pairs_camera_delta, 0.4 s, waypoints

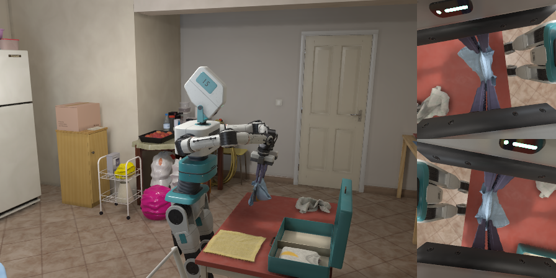R 291 243 2151, -12 94 31, 93 21 -30, 7. L 326 222 2246, -16 97 19, -92 -22 31, 5. Base. Camera 895, 0 -98 -21

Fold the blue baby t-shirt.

R: position x=-53 y=+17 z=+22 rotation rx=+4.1 ry=-3.0 rz=+11.1 grip=+1 | L: position x=-52 y=+17 z=+22 rotation rx=+4.5 ry=-1.5 rz=+11.0 grip=-3 | base forward=+0 left=+0 turn_left=+0.0
